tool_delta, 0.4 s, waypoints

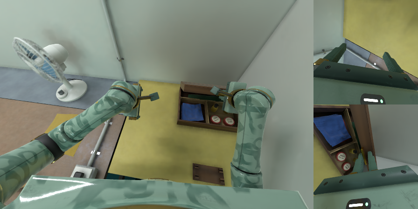R 295 425 358, 10 69 72, 10 -72 68, 14. L -80 443 325, 8 85 53, -9 53 -84, 110. Base. Head 3 54. Camera 1439, 0 81 58, 100 0 0

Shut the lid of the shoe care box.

R500489500497500500499 L500500500500500500501 B500500500 E501500
